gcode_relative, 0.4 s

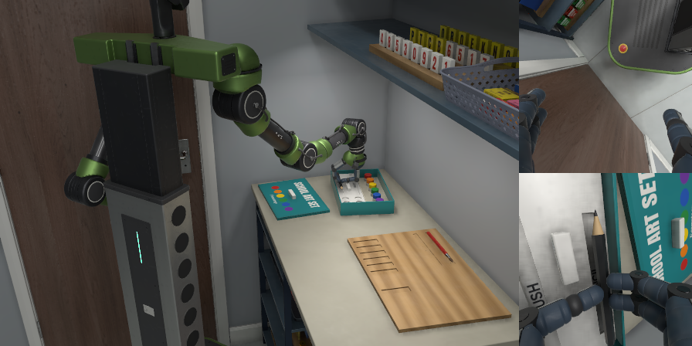R 669 -256 904, -27 42 -86, -49 71 50, 3, tips 0 -10 128, 12 10 131, -12 10 131. L 128 222 768, 21 0 -98, -98 0 -21, 126, tips 0 75 145, 12 -74 147, -12 -74 147. Base. Camera -1153 -1157 1857, 74 53 -41, 56 -83 -4

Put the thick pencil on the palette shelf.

T1 G91 G1 X0.1 Y-0.1 Z-2.4 A0.0 B-0.3 C0.0 S0.2
T1 M100 (thumb) 0.0 1.4 -1.3
